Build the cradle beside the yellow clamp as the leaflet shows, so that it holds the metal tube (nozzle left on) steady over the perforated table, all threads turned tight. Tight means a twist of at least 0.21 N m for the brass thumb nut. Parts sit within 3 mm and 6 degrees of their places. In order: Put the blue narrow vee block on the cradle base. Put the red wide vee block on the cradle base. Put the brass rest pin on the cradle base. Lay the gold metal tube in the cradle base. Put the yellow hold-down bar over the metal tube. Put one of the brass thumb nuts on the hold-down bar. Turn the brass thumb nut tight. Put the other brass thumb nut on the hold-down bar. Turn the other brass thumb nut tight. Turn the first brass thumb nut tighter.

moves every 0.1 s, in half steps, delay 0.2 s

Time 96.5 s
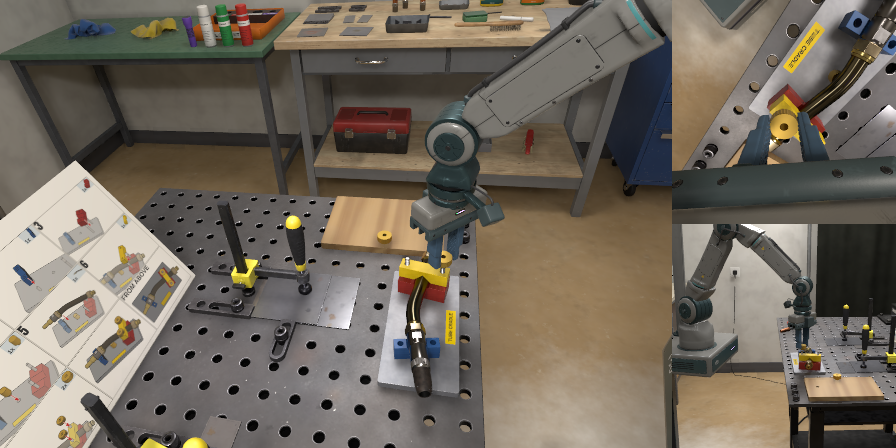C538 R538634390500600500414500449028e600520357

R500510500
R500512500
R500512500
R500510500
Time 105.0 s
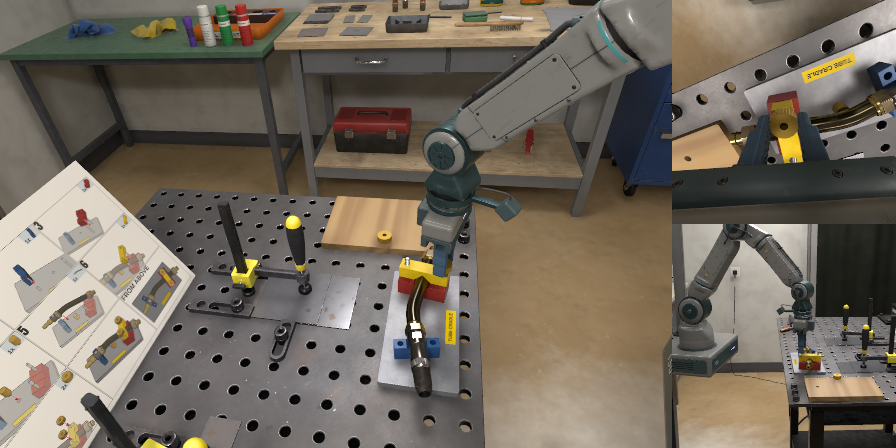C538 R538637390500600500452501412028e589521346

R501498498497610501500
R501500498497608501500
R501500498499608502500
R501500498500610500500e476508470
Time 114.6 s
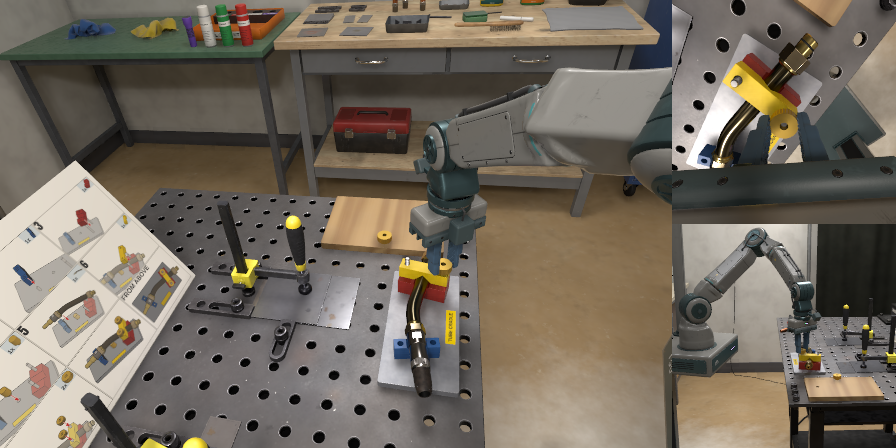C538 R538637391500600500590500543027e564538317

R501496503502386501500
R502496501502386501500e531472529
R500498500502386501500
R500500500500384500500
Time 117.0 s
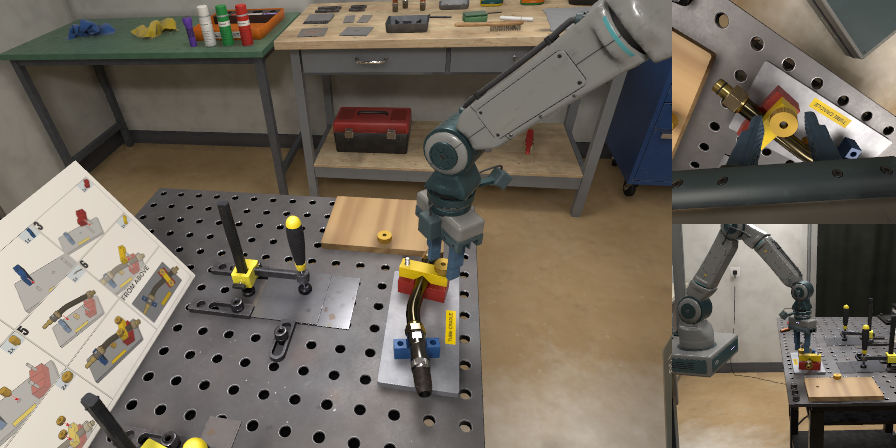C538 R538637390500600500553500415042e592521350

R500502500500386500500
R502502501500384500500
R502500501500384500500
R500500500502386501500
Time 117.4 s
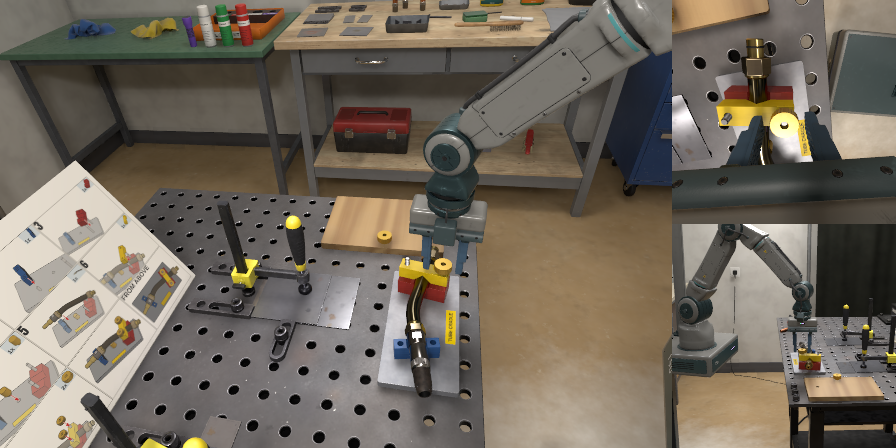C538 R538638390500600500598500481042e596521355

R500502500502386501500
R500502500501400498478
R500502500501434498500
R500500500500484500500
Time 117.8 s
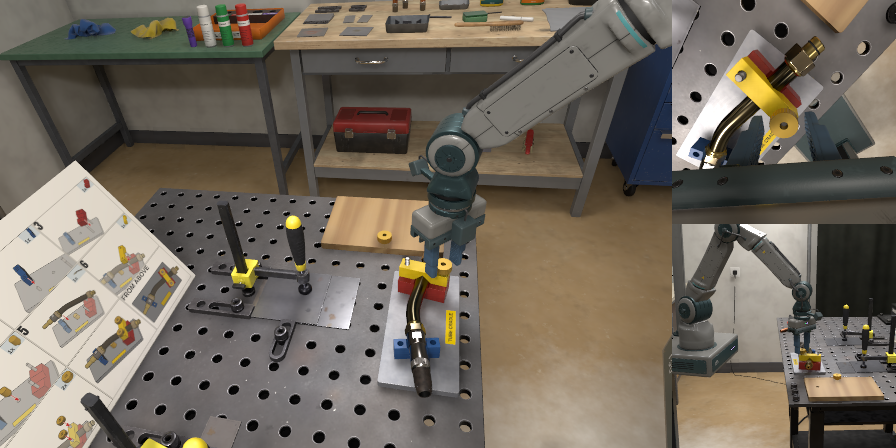C538 R538638390500600500581500559042e599522360

R500500500499546502500
R500500500499590502500
R500500500499608502500
R500500500499610502490
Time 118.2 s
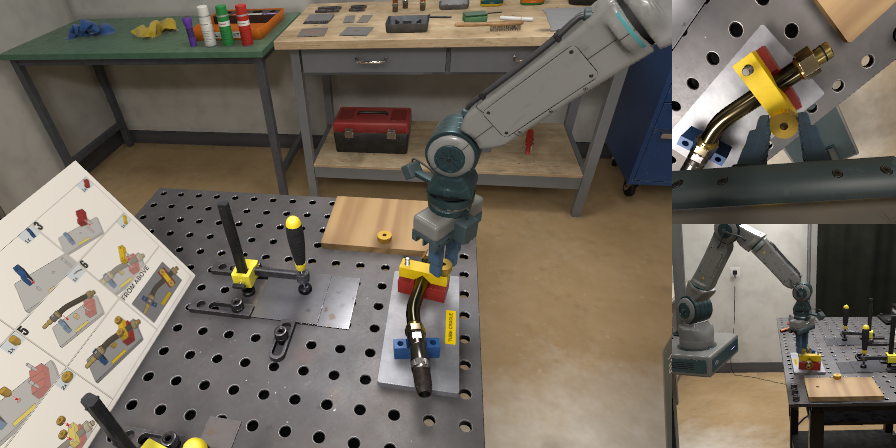C538 R538638390500600500577500564028e600522362

R500500500499610502500
R500500500499610502500
R500500500499610502500e482498472
R500500500499610502500
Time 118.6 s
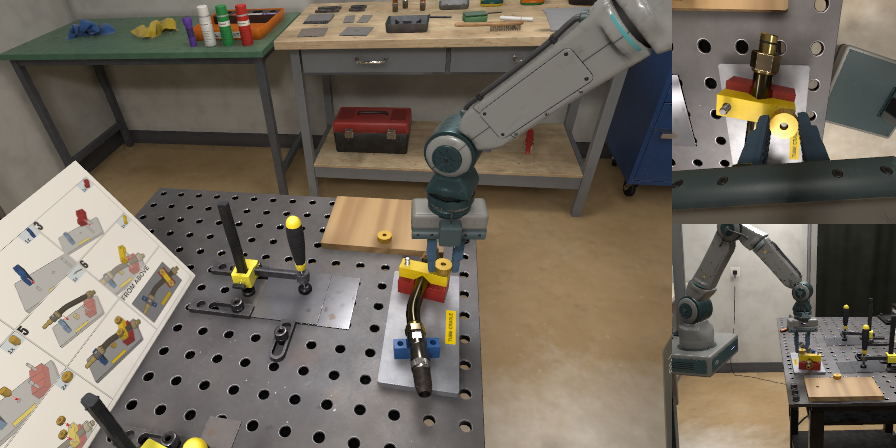C538 R538638390500600500598500481028e597521357

R500500500499610502500
R500500500499608502500
R500500500499608502500
R500500500500610500500
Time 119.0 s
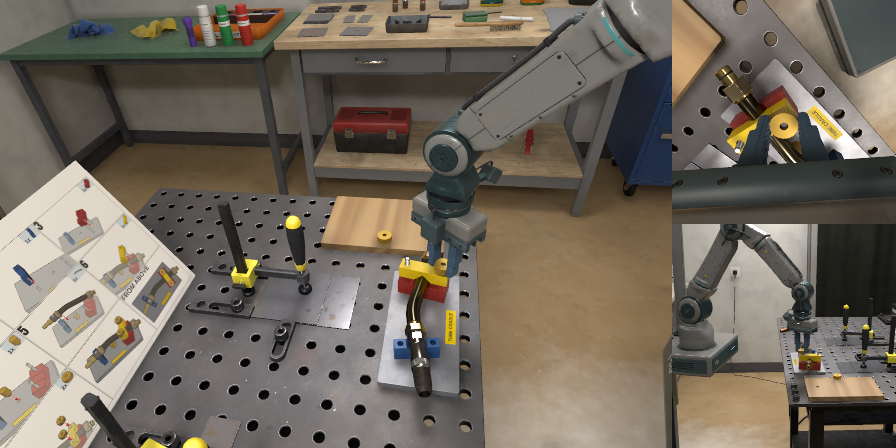C538 R538638390500600500555500417028e593521352

R500500500498610499500
R500500500497610501500
R500500500497608501500
R500500500497608501500
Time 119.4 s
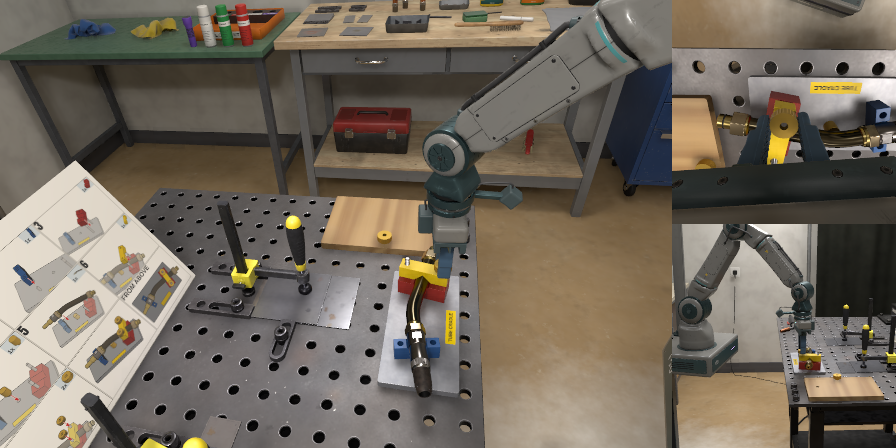C538 R538638390500600500480500402028e590521347

R500500500497610501500e480506471
R500500500497610501500
R501500498498608499500
R501500498498608499500
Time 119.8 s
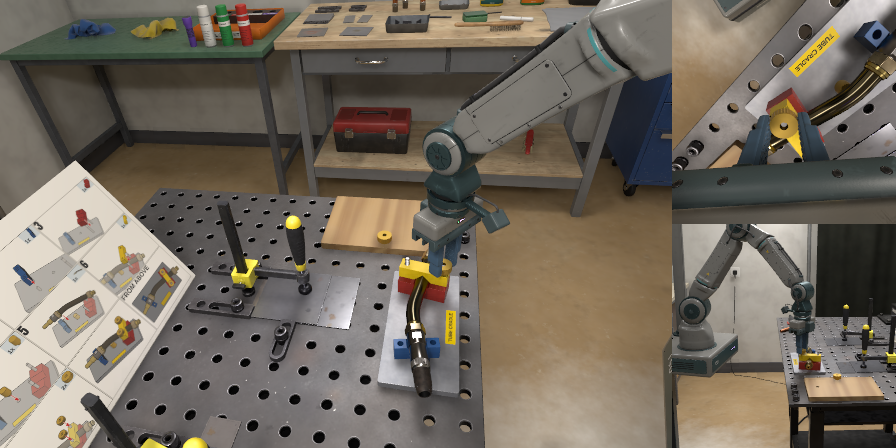C538 R538638390500600500422500437028e586522342

R501500498499610502500
R500500500499610502500
R500500500497610501500
R500500500498608499500
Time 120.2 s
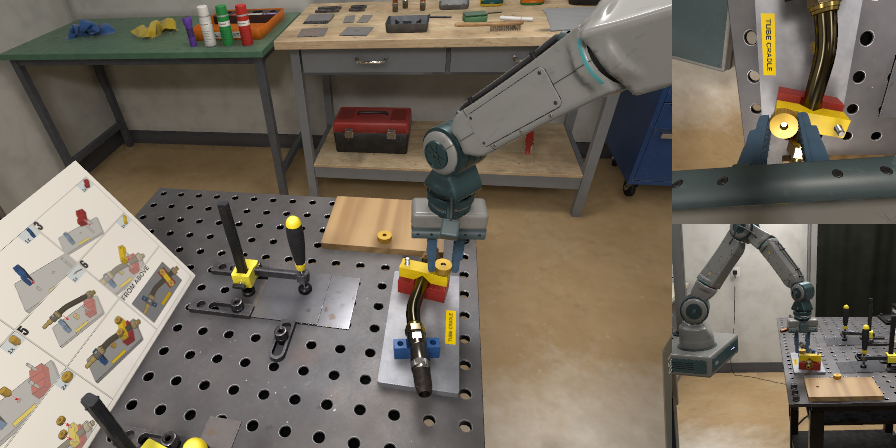C538 R538638390500600500401500511028e582524337

R500500500500608500500
R500500500500608500500
R500500500498610499500e469520467
R500500500498610499500
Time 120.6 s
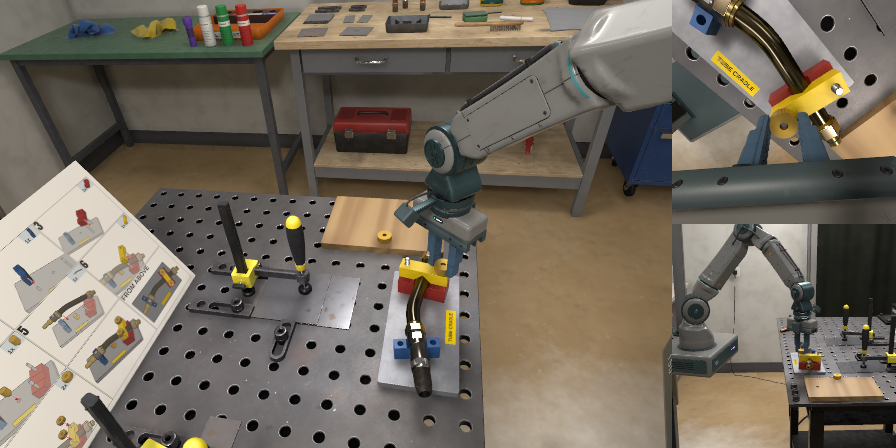C538 R538638390500600500445500584028e578526332

R500500500498610499500
R500500500498608499500
R500500500498608499500
R500500500498610499500
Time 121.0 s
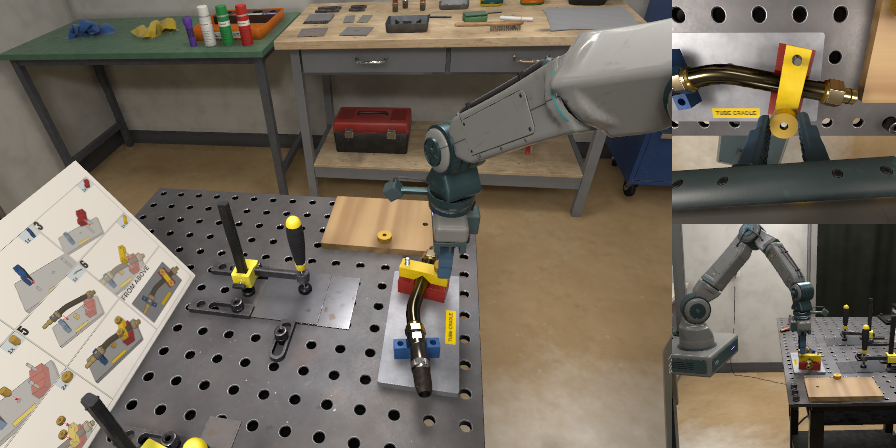C538 R538638390500600500521500598028e572530325

R500502500498610499500
R500502500498592499500
R500500500500552500500
hold
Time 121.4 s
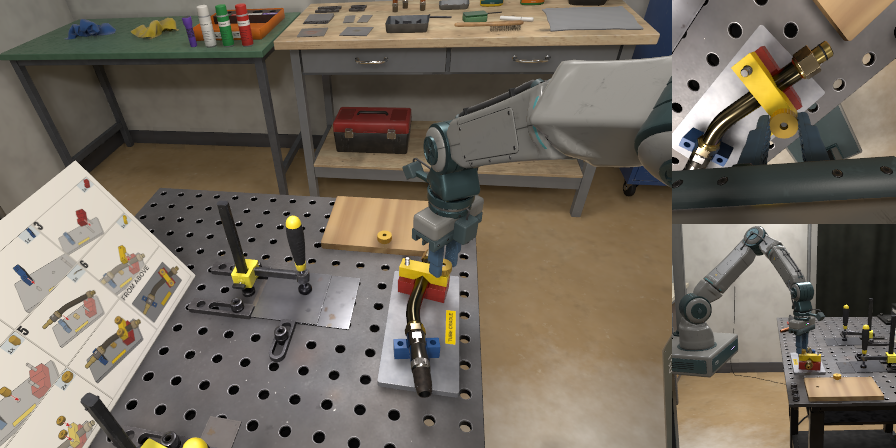C538 R538638390500600500579500562028e566536319

R500500500500502500500
hold
hold
R500500500500484500514
R500500500500446500500
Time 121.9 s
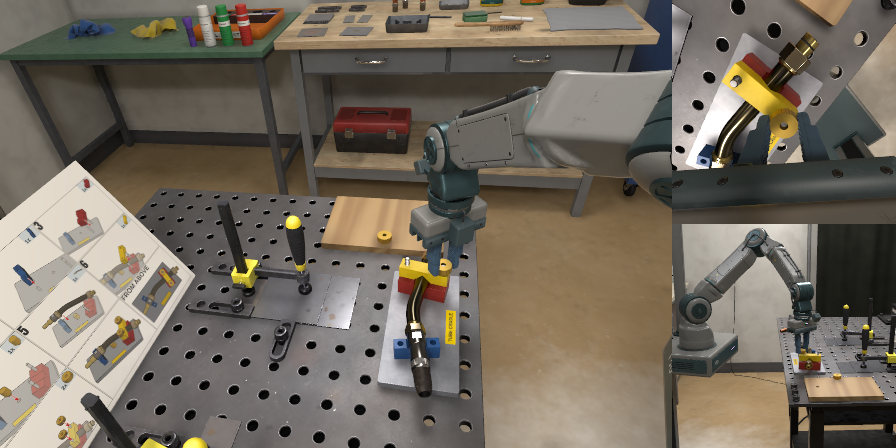C538 R538638390500600500591500542028e564538317

R500498500500412500500e522478520
R500498500500398500500
R500498500502396501500
R500498500502396501500
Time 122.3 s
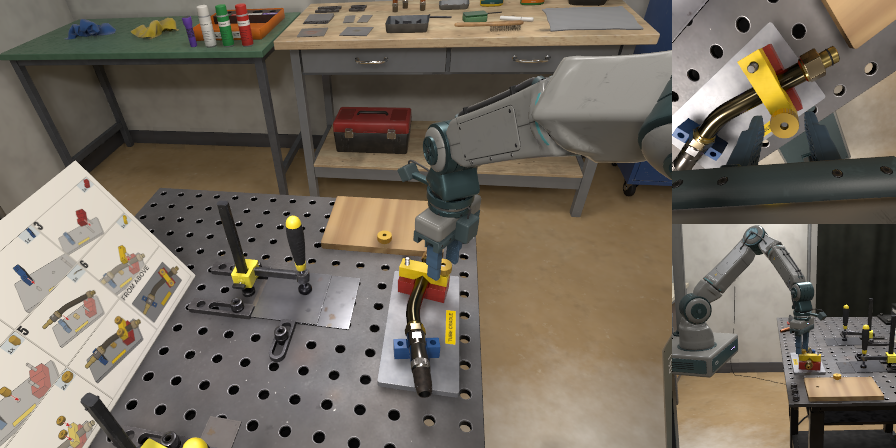C538 R538638390500600500565500576042e567535319

R502500501502396501500
R500502500500396500500
R500500500500398500500
R500500500500398500500
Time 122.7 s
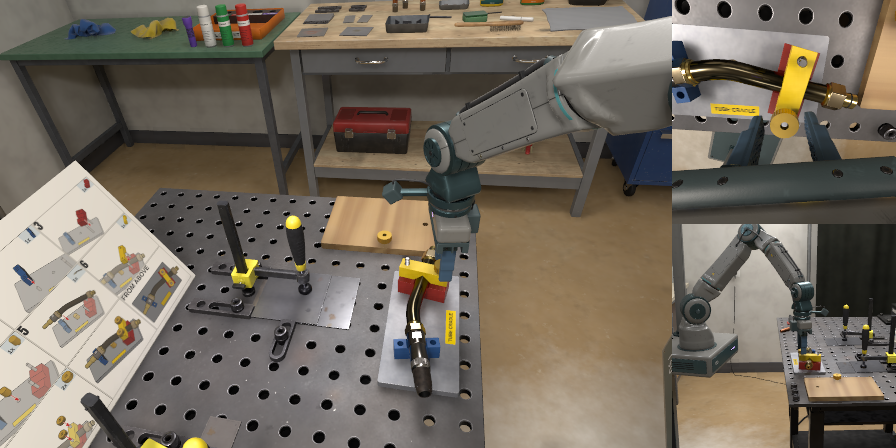C538 R538638390500600500495500600042e572530325

R500500500500410500479
R500500500500440500500
R500500500500486500500
R500500500500544500500
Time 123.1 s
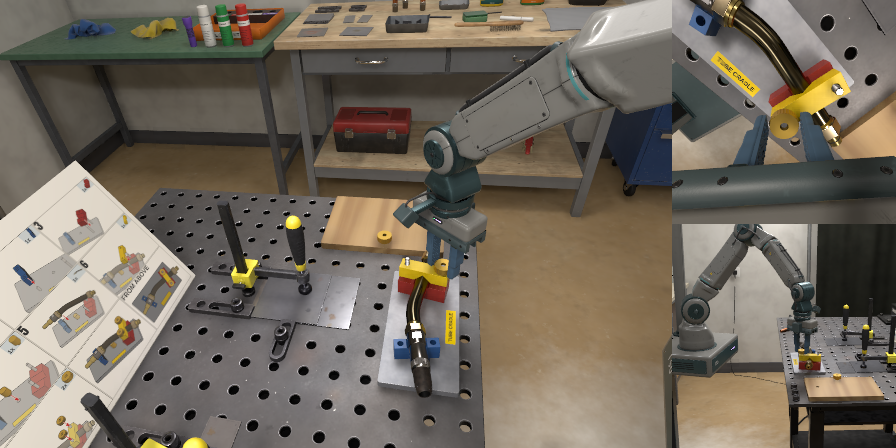C538 R538638390500600500434500575027e577526331

R501500498500588500500
R501500498500606500500e472518466
R501500498498608499490
R501500498498608499500
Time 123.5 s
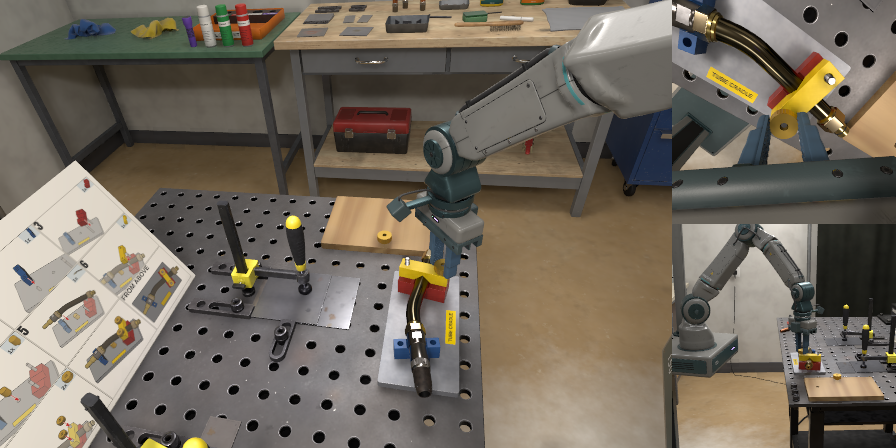C538 R538638390500600500465500594027e576527330

R501500498498608499500
R501500498498608499500
R501500498498608499500
R501500498498608499500
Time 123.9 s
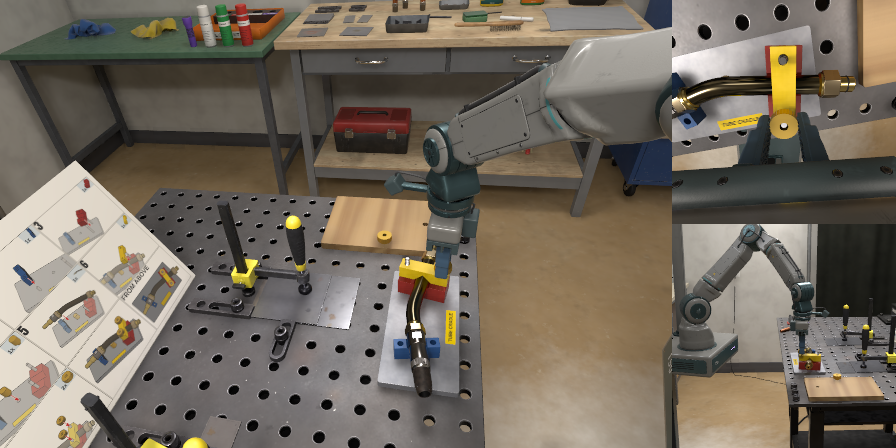C538 R538638390500600500541500591027e570532323

R501500498498592499500
R501500498500552500500
hold
hold
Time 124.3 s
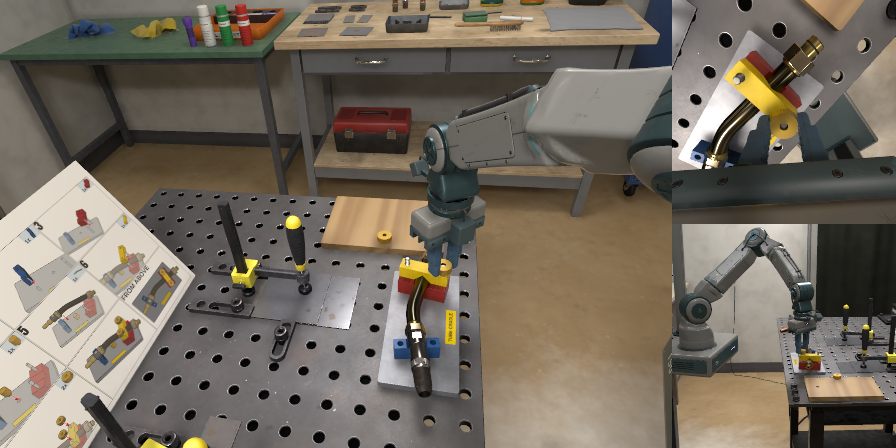C538 R538638390500600500590500544027e564537317

R500500500500500500500
hold
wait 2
R500500500500498500515
hold
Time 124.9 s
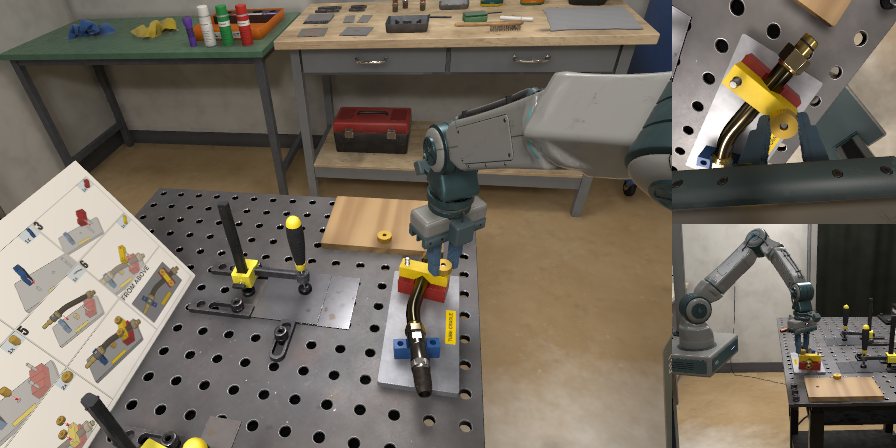C538 R538638391500600500591499541027e564538317

hold
R500492500500484500500
R499482502500458500500
R498474504500428500500
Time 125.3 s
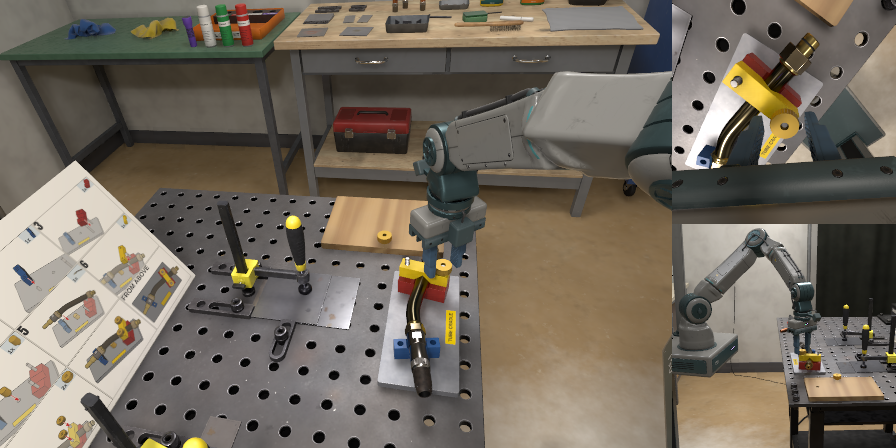C538 R538638390500600500590499543042e564538317

R498472504500406500500
R492478514500396500500
R484486530500392500500
R476492544500390500500
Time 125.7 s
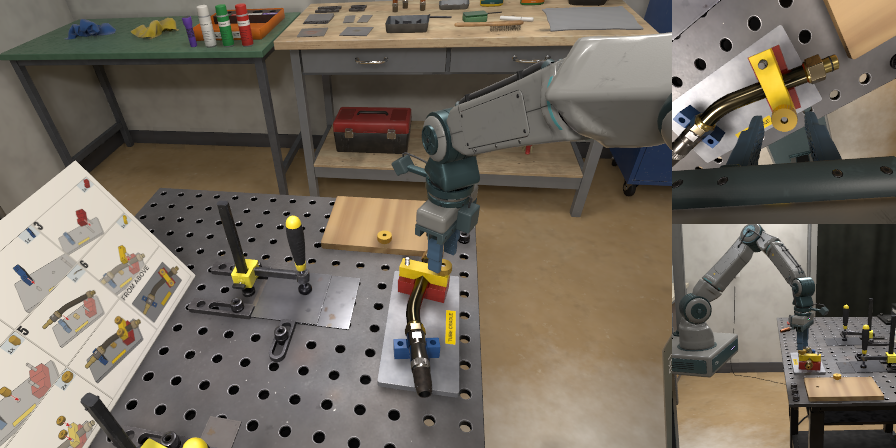C538 R538633391500600500554500584042e569533320

R473492545502390501500
R473494545501392503500
R471496546499392502500
R472500549500392500500
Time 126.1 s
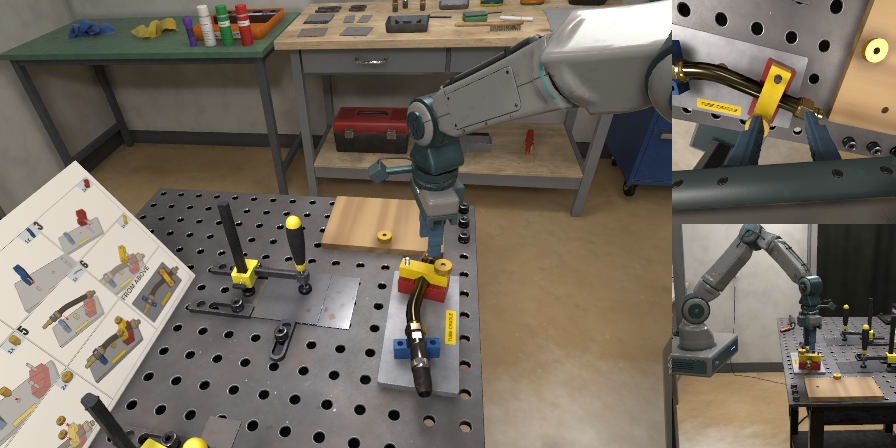C538 R533631399500600500479500598042e572530331

R472500549502390501505
R472498549502390501500
R472498549502392501500e495520550
R472500549502392501500
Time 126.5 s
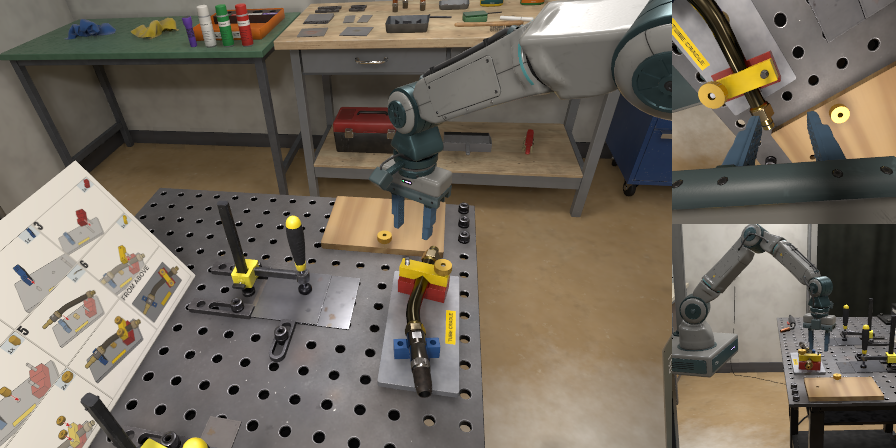C538 R528631408500600500422501562047e572532343

R471500546500390500500
R473506545500390500500
R479516539502392501500
R479524532502392501500
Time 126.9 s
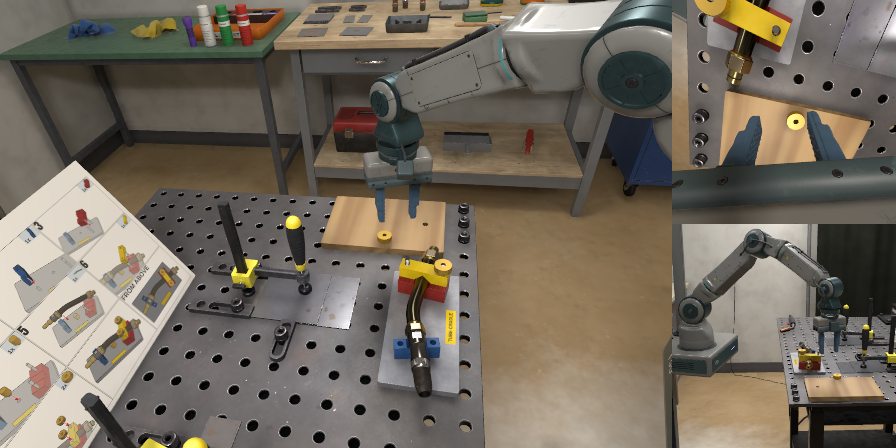C538 R521631419501600500402500478047e572537354

R482524531502392501500
R487524525500390500500
R492522512500390500500
R498520504502408501500
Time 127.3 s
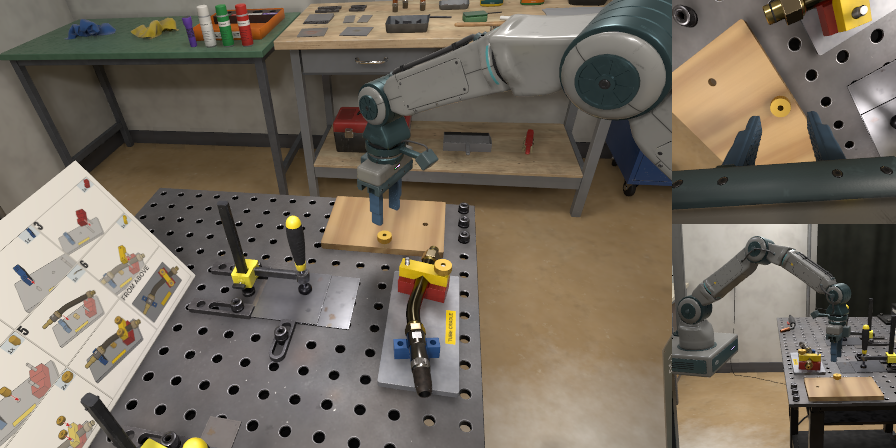C538 R517636426500600500446500416047e572543365

R499520502502434501500
R500516500500462500500
R498508499500484500500
hold
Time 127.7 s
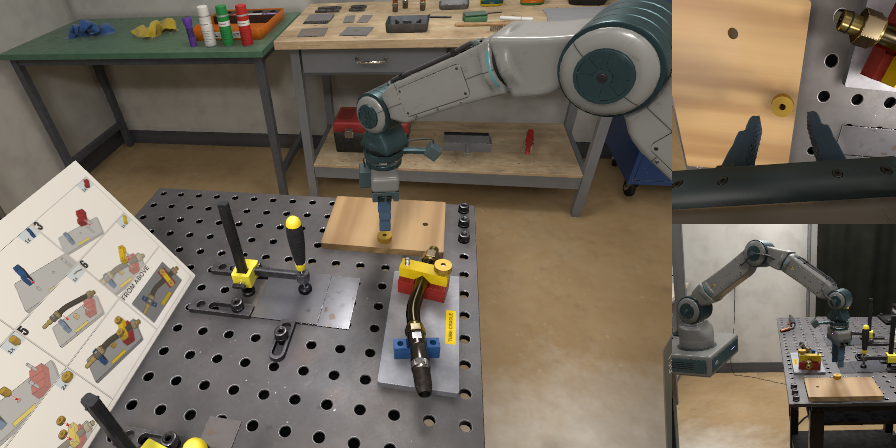C538 R516640427500600500502500400047e574545371

hold
R500502500
R502516501
R502532501
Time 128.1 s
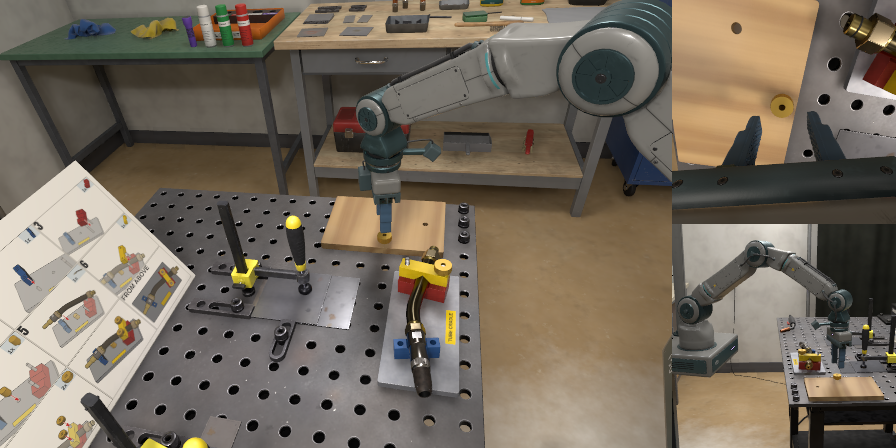C538 R516641427500600500506500400047e574545371

R504542502
R501544503
R501534503
R500522500
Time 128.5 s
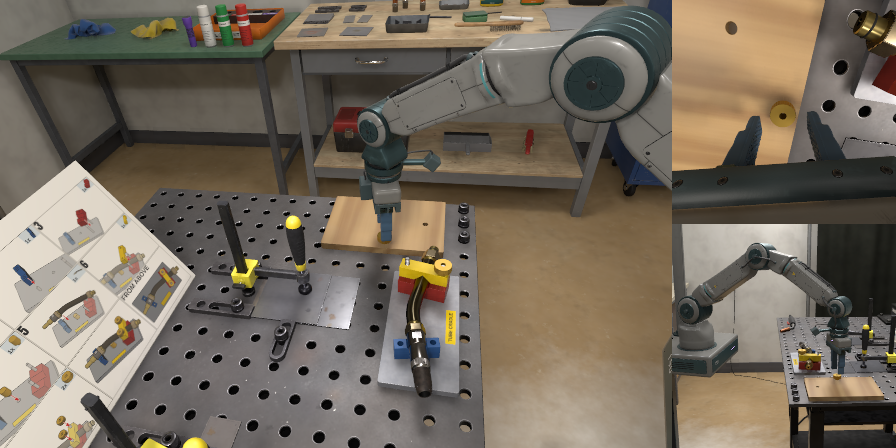C538 R517648427500600500506500400047e573547373

R501510498
hold
R499500502
R499500502500500500460
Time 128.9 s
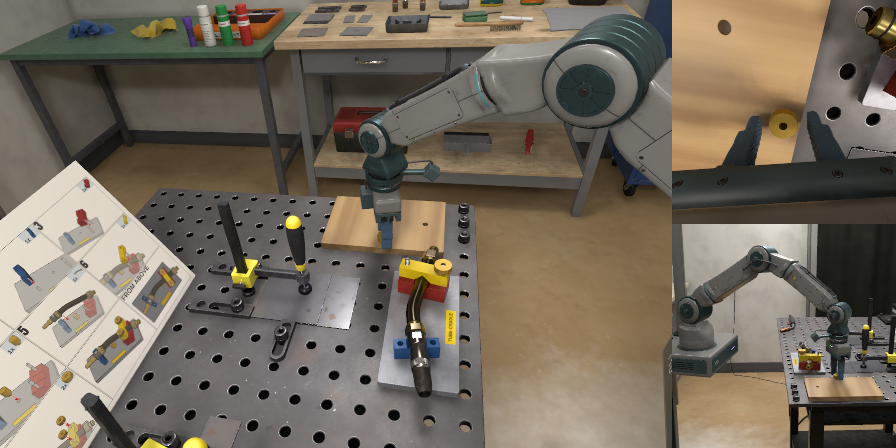C538 R517652427500600500506500400047e572549374

R500500500500500500460
R500500500500500500465
hold
hold
hold
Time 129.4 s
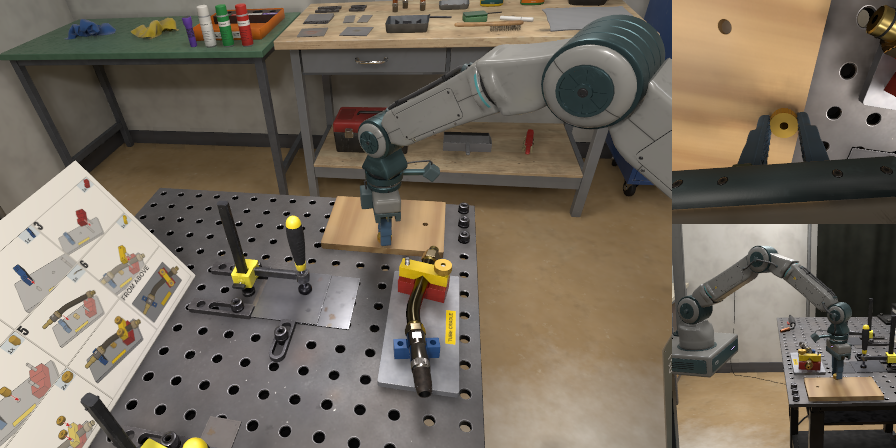C538 R516652428500600500506500400027e572550374

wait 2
R502480496
R503462493500496500500
R506456481502484501500
R507466468500472500500
R509474460500466500500
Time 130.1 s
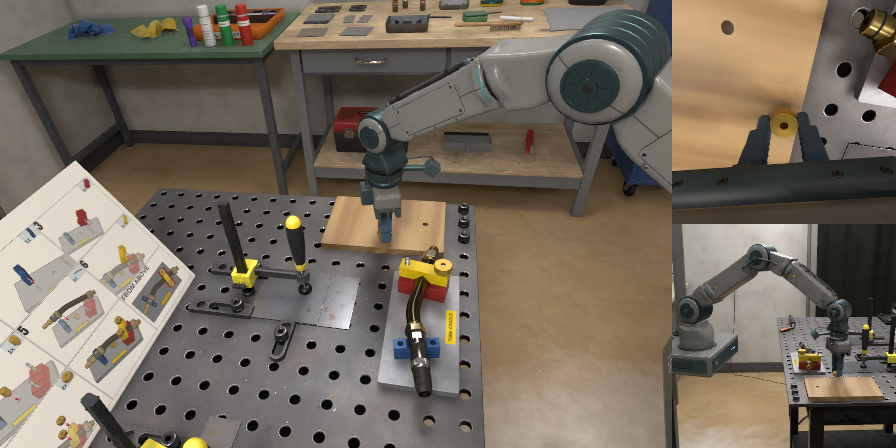C538 R517648427500600500506500400027e573547373

R510476458500464500500e516466474
R511476457500464500500
R511476457501466498500
R511478457501466498500
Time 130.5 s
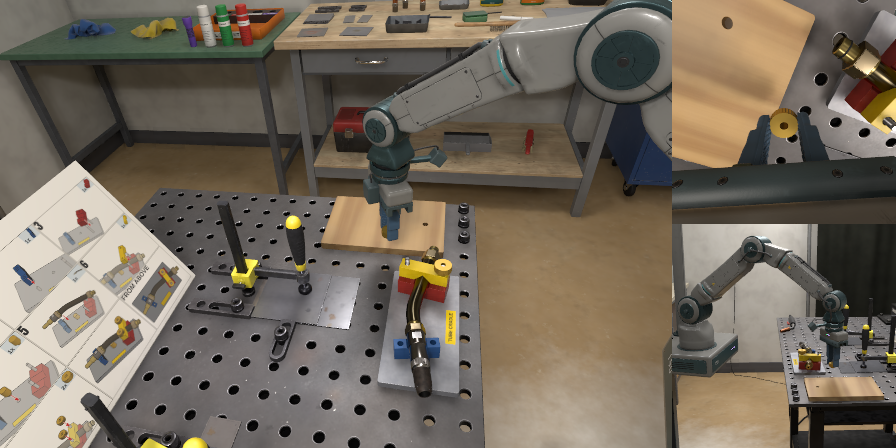C538 R519642420500600500529500404027e577540368

R511478457498464499500
R511476457498464499500
R512476459500464500500
R510476458500464500500
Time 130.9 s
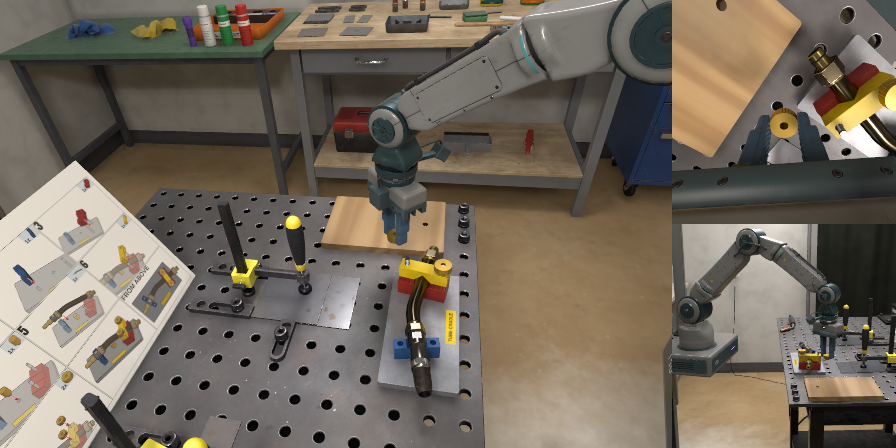C538 R521637411500600500552500415027e581534364

R510478458500464500500
R511480461500466500500
R509486465500470500500
R506500476500480500500
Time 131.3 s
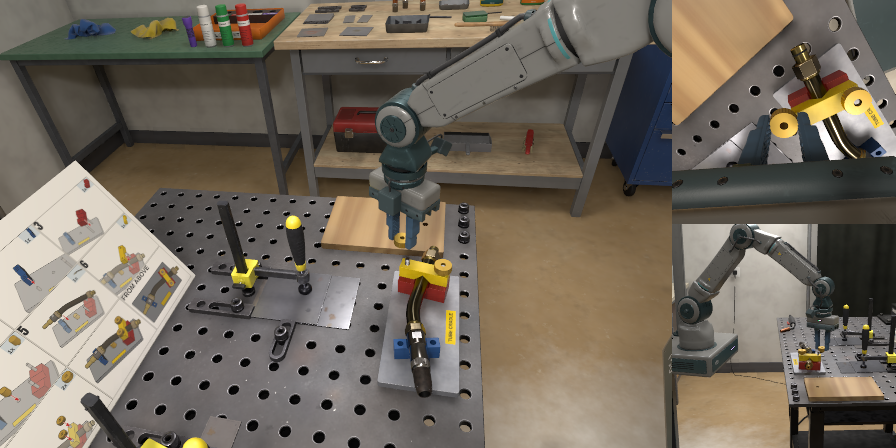C538 R523632402500600500573500431027e586528360

R502514486500488500500
R501514494
R501506498
hold
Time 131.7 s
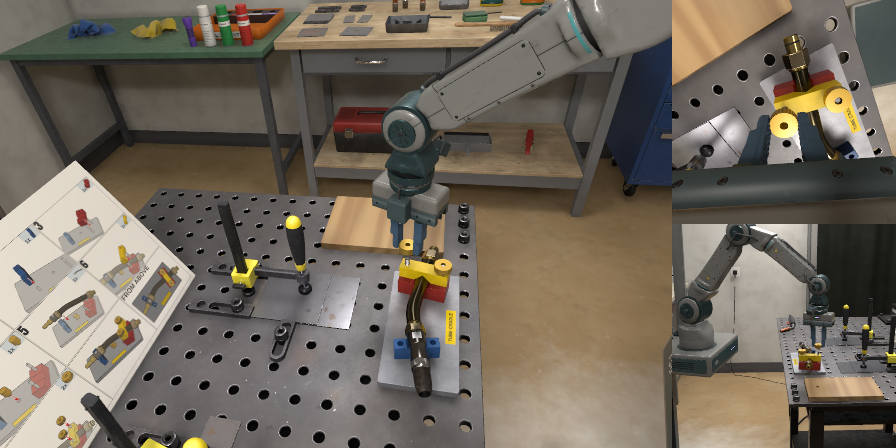C538 R524632397500600500582500443027e588526358

hold
R500502500
R500506500
R500510500
R500512500
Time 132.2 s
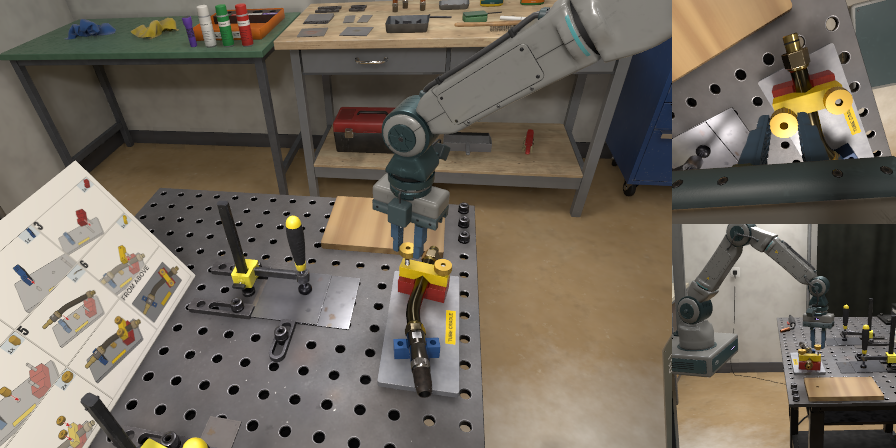C538 R524633396500600500583500444027e588526358

R500512500
R500512500
R500512500
R500512500
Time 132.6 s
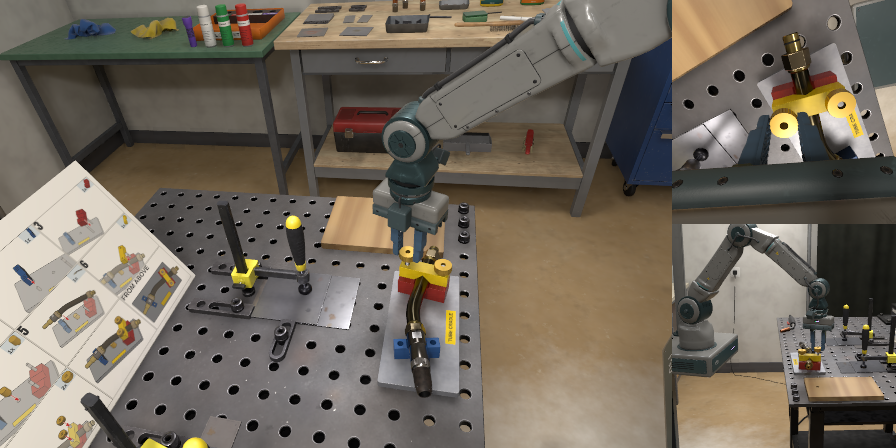C538 R524635396500600500583500444027e587527358

R500508500
hold
hold
R500508500500524500500
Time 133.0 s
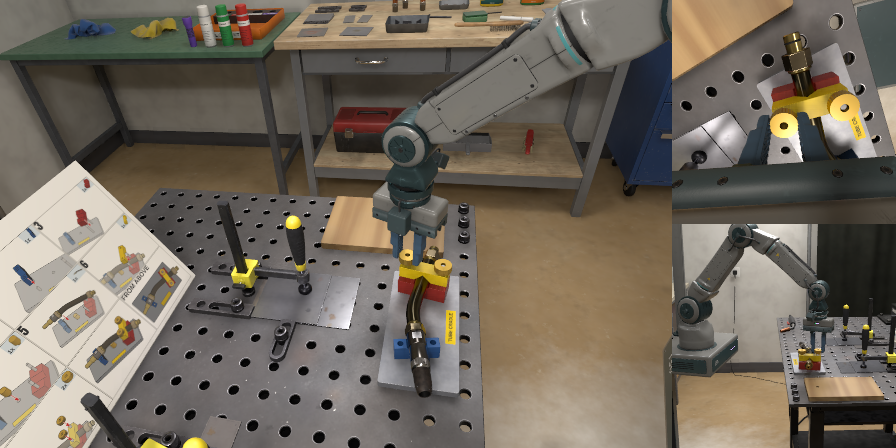C538 R524637396500600500583500444027e587527359

R500508500500566500500
R500508500498598499500
R500508500498612499500
R500508500498614499500
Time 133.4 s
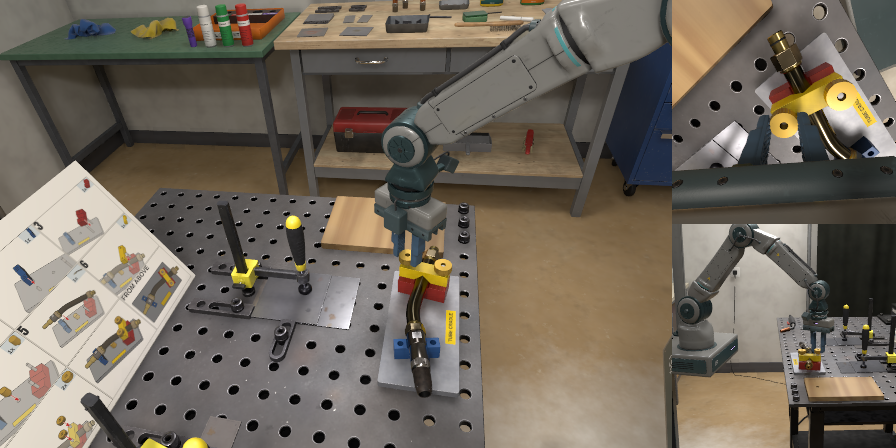C538 R524637396500600500570500428027e586527358

R500508500500614500500
R501508498500614500500
R501506498499612502500
R501506498497612501500e476508470
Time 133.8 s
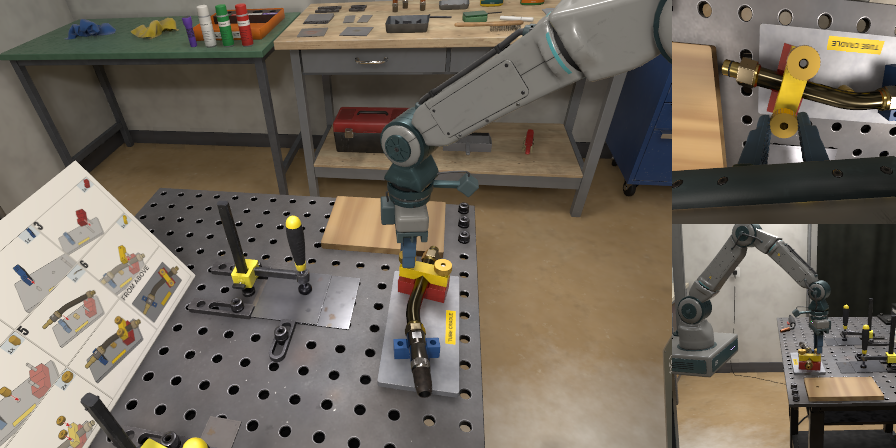C538 R524637396500600500487500401027e582528352

R501508498498614499500
R501506498498614499500
R500506500497614501500
R500506500497612501500
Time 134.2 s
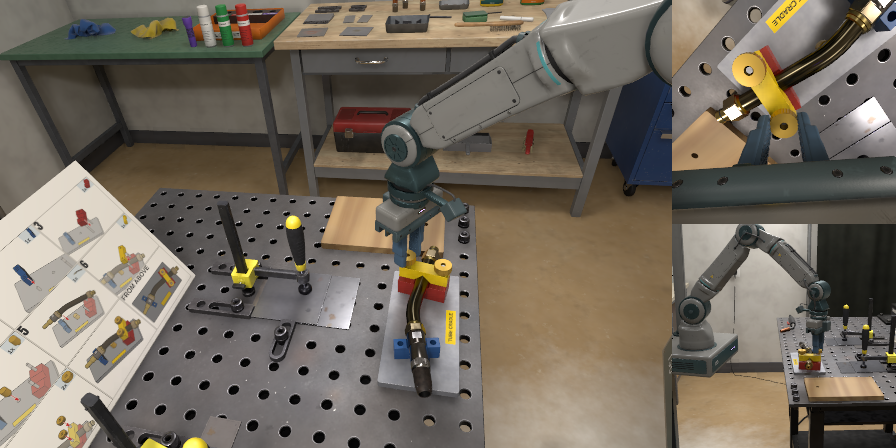C538 R524637396500600501426500433027e578529346

R500506500498612499500
R498506499498614499500
R500508500497614501500
R500508500497614501500
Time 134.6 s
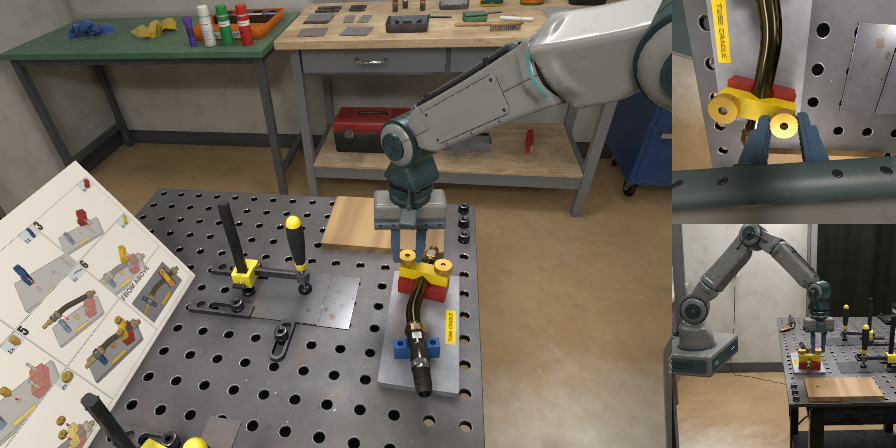C538 R524637396500600500401500516027e574531341

R500508500500612500500
R500508500500612500500e470522465
R500508500498614499500
R500508500498614499500
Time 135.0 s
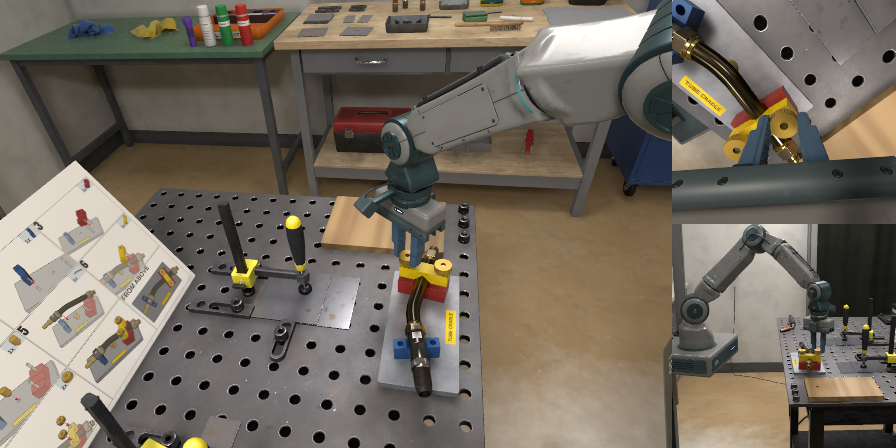C538 R524637396500600500443500582027e569533335

R500508500498614499500
R500508500498614499500
R500508500498612499500
R500508500498612499500
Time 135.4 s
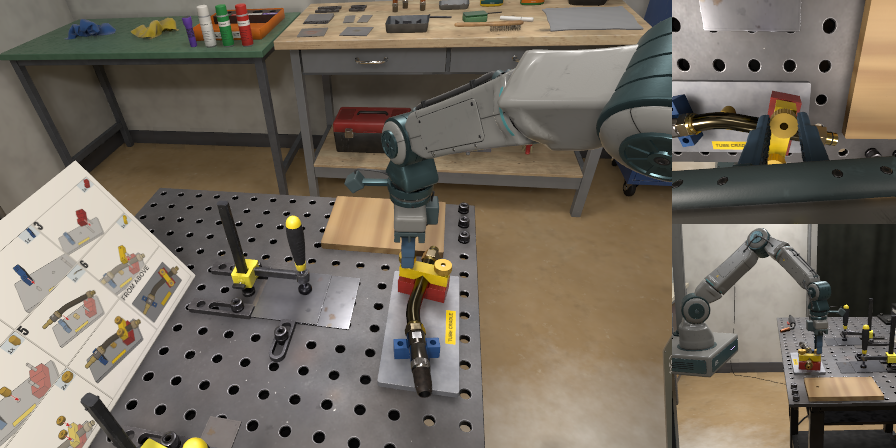C538 R524637396500600500521500598027e564538329

R500508500498614499500
R500508500498590499500e475532478
R500508500498546499500
hold
